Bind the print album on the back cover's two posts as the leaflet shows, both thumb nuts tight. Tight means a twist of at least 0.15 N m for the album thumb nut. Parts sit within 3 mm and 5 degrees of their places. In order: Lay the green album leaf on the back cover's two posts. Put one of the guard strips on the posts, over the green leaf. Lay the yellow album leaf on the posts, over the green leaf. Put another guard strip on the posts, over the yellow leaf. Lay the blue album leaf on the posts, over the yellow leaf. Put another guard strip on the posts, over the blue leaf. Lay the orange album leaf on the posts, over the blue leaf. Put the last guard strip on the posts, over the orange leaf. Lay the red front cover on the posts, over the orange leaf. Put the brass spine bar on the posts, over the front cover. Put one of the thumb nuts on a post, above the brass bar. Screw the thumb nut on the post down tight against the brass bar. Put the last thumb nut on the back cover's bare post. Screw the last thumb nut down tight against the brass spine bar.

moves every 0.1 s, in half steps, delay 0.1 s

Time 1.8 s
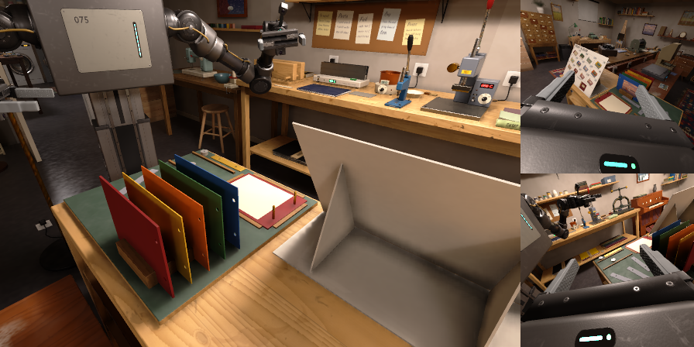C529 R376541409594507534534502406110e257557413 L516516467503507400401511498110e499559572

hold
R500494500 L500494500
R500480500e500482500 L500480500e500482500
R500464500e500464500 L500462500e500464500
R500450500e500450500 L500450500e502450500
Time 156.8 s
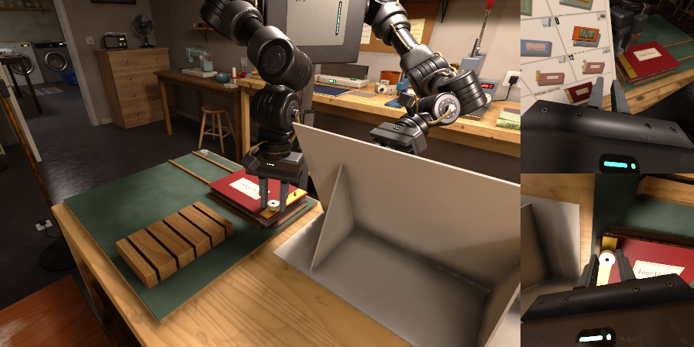C529 R508593375501600499404501527032e482496426 L555572384420548464467515593015e627539467

R502500500500396502483e504502502
R502500500500470500500
R500498498500556500500
R498500500500608498500
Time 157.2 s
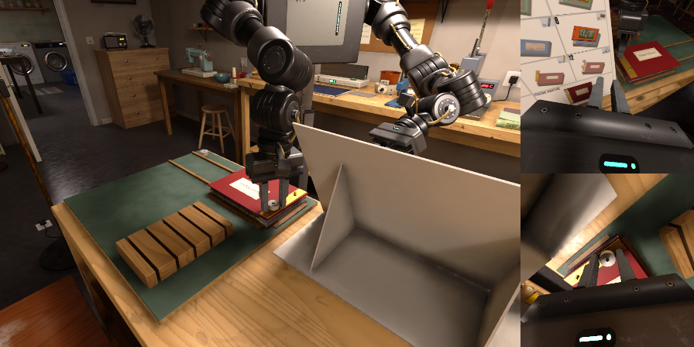C529 R508593375501600499406500466031e482496426 L555572383420548464467515593015e627539467

R500500502500620498500
R500500502502620498500
R500500502502620498500
R500500502500620498500
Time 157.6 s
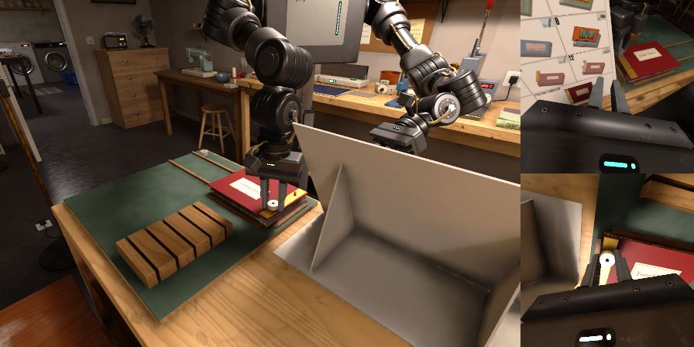C529 R508593375501600499409501540025e482501427 L555572383420548464467515593015e628539467

R500500502500620498500e498512500
R500500500500618498500e500506502
R500500500500620498500e500500500
R500500500500620498500
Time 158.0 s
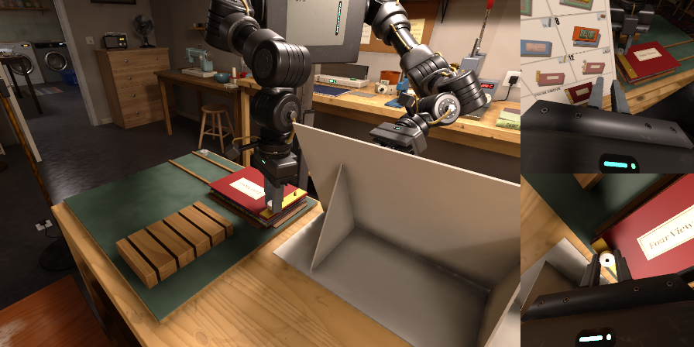C529 R508593375500600499468501595025e482504427 L555572383420548464467515593015e627539467

R500500500500620498500e498500500
R500500500500618498500e498498500
R500500500500620498500e498496500
R500500500500620498500e498498500
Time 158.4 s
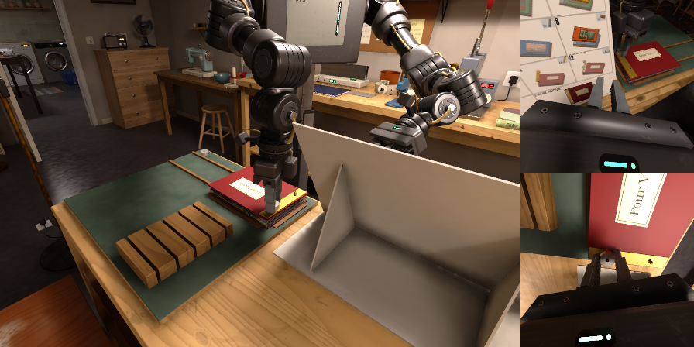C529 R508593375500600499547501588025e482504427 L555572384420548464467515593015e627539467

R500500500500620496500
R500500500500620496500e498502498
R500500500500622496500e500498498
R500500500502620498500
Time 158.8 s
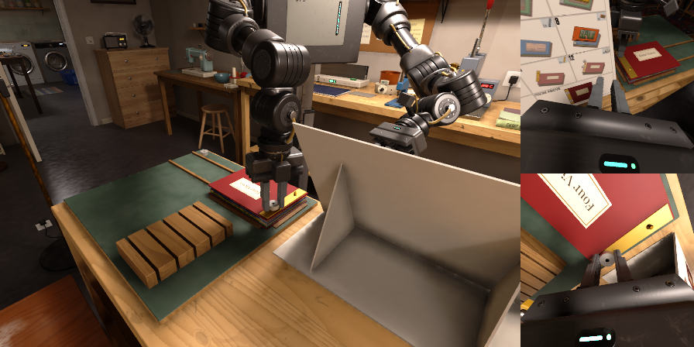C529 R508593375500600499597500526025e482504427 L555572384420548464467515593015e627539467

R500500500502614498500
R500500500500576498500
hold
hold
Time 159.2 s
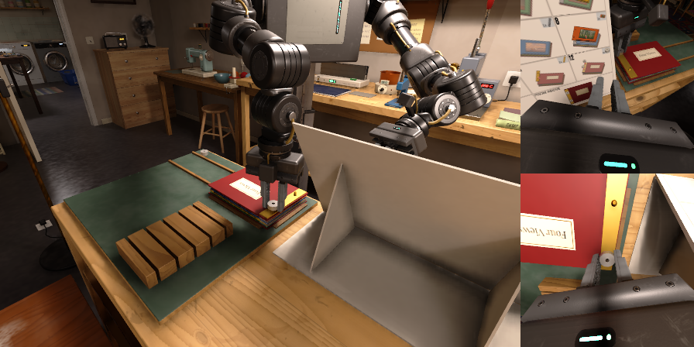C529 R508593375500600499590500456025e484505428 L555572384420548464467515593015e627538467

hold
R500500500500454500510
R500500500498408500507
R500500500498384500500
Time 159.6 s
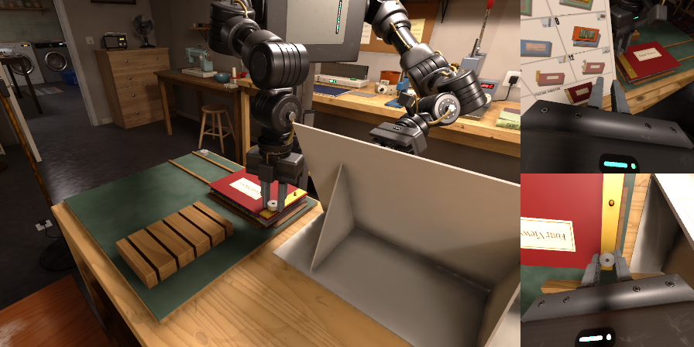C529 R508593375500600499590499456025e484505428 L555572384420548464467515593015e627538467

R498500500500382500500
R500500498500380502500
R502500500498380502500e498476494
R502500500498380500500
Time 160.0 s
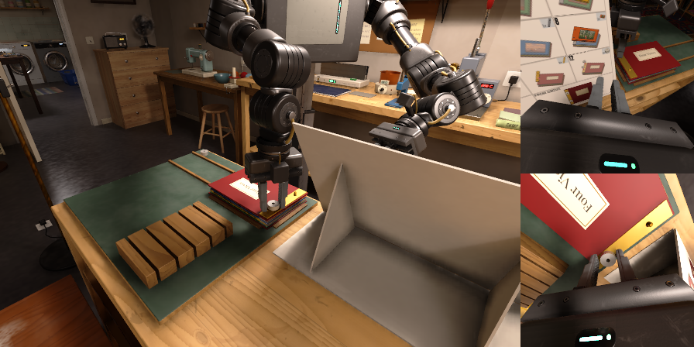C529 R508593375501600499592500540032e483503427 L554572384420548464467515593015e627538467

R500498500500380500500
R498498500500380502500
R500498500498380502500
R500500500498382502500
